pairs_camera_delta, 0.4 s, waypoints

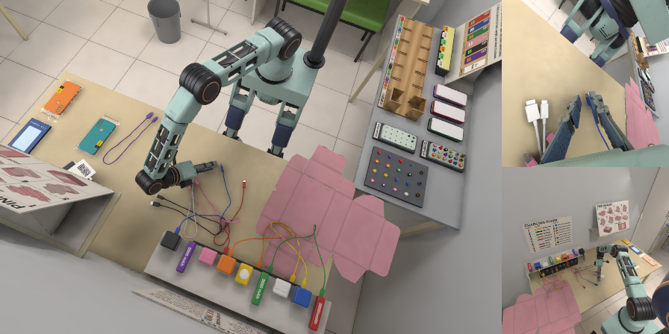R -160 -3 1138, 59 -18 79, 71 -36 -61, 22. Base. Camera 1105, 10 -37 -92

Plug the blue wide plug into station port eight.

position x=+16 y=-10 z=+0 rotation rx=-4.4 ry=-24.9 rz=+9.5 | base forward=+0 left=+0 turn_left=+0.0
